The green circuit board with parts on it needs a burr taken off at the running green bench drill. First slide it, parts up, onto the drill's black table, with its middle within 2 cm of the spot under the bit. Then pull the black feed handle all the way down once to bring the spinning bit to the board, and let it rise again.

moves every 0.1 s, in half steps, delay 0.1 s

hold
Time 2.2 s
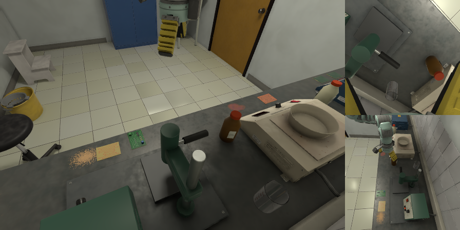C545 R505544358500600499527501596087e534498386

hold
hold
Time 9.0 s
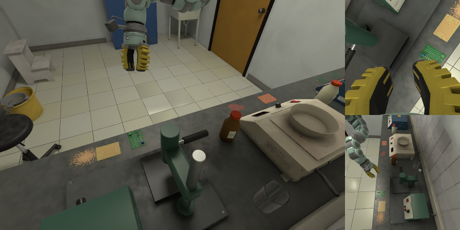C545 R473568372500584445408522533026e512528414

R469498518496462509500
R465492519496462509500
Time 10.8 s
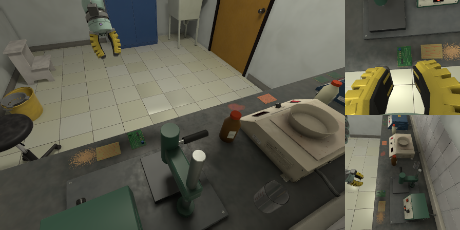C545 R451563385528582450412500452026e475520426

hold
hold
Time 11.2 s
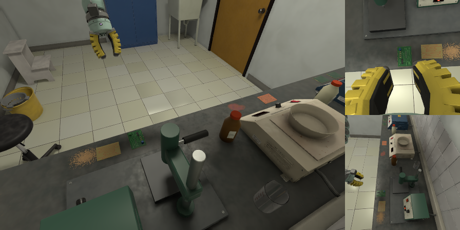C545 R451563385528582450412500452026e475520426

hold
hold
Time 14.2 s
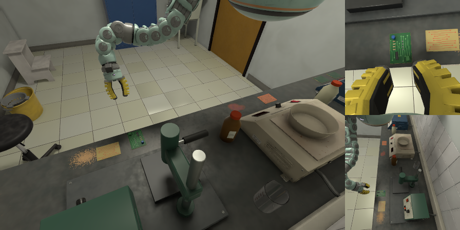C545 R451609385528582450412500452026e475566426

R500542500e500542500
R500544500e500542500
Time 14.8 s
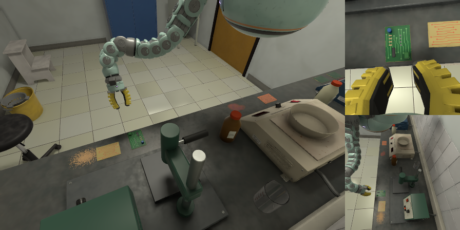C545 R451623385528582450412500452026e475579426

R500542500e500540500
R500540500e500540500
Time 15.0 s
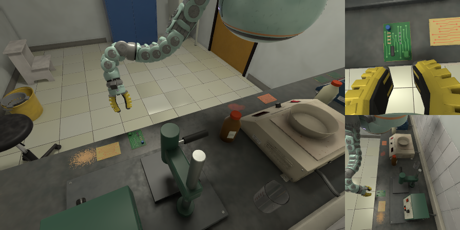C545 R451628385528582450412500452026e475584426

R498540500e500540500
R500540500e500542500
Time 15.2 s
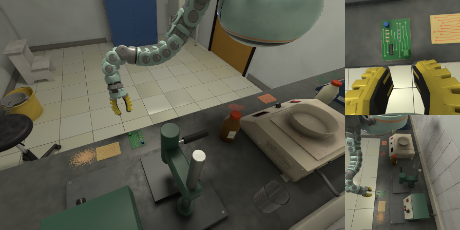C545 R451632385528582450412500452026e475588426

R500542500e500542500
R500540500e502542500
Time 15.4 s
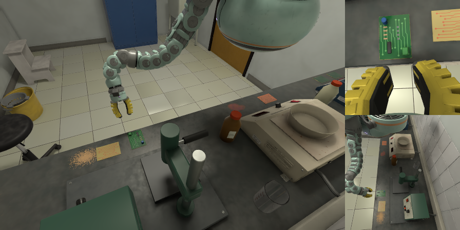C545 R451637385528582450412500452026e475593426

R500534502e502540500
R500526502e500534500
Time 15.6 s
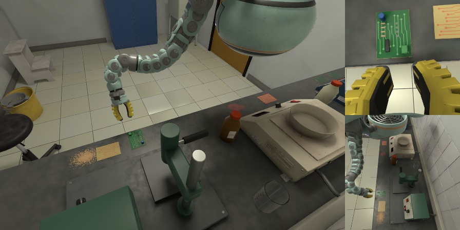C545 R451640385528582450412500452026e475597426

R502518500e500522500
R500510498e500510500
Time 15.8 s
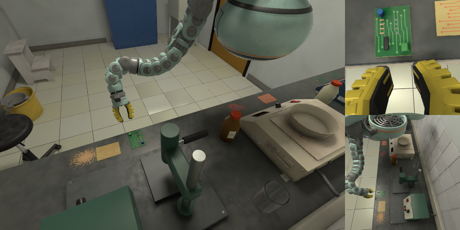C545 R451642385528582450412500452026e475600426

hold
hold
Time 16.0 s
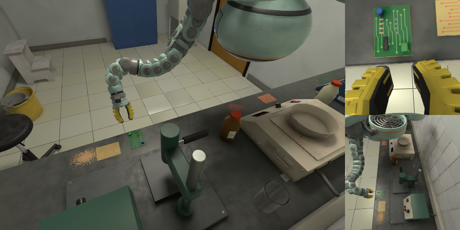C545 R451643385528582450412500452026e475600426

hold
hold
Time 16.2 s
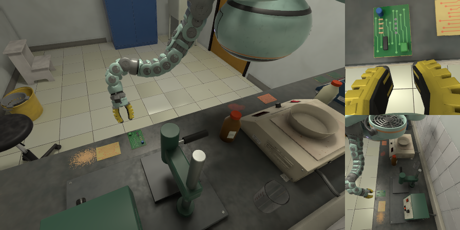C545 R451643385528582450412500452026e475600426

hold
hold
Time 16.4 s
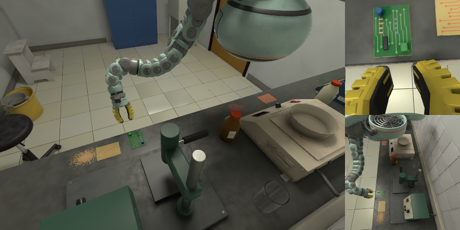C545 R451643385528582450412500452026e475600426

hold
hold
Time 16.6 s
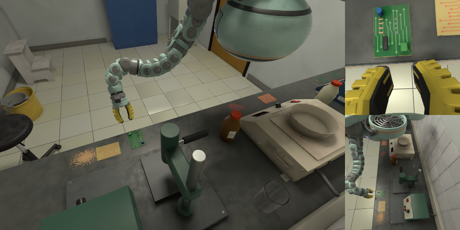C545 R451643385528582450412500452026e475600426

hold
hold
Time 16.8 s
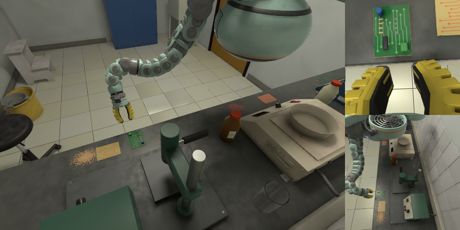C545 R451643385528582450412500452026e475600426

hold
hold
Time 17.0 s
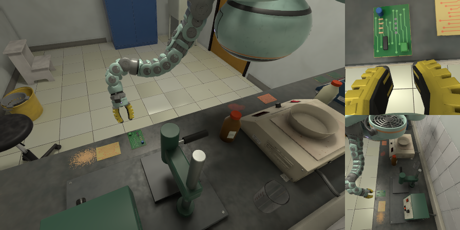C545 R451643385528582450412500452026e475600426

R504508491495500497500
R508516480491500496500
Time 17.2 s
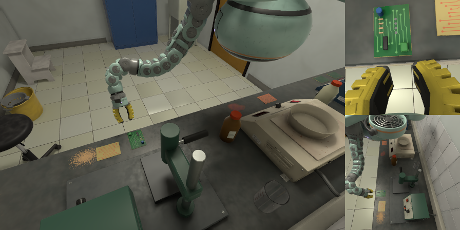C545 R451643384528581449412500452026e474600426

R512524469486500492500
R513528461482500491500
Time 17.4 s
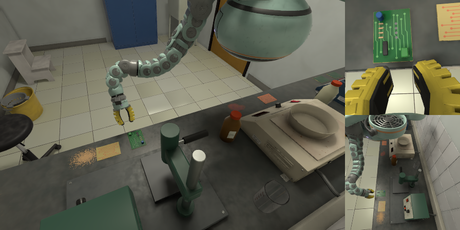C545 R453646381531578445412500452026e474601426

R512526467484500491500
R508518478489500494500
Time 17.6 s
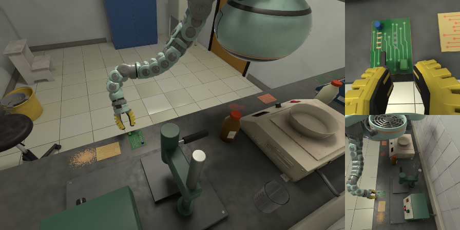C545 R454649377533574441413500451026e473602425

R504508489
R499502496498502500500
